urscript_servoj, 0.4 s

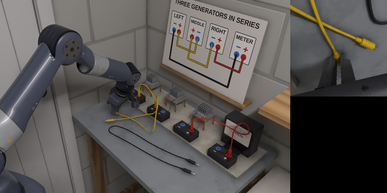R joints 22 60 63 25 63 -110, 606 -133 16, 9 36 -93, -97 24 0, 10. Torso joints 526. Camera -298 -570 760, 79 26 -56, 32 -95 0
servoj([0.3855, 1.0436, 1.0972, 0.4285, 1.0933, -1.9268])
rq_move(231)
set_torso([0.526])

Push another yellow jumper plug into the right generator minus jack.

servoj([0.3428, 0.9167, 1.1455, 0.1497, 1.0455, -1.7885])
rq_move(255)
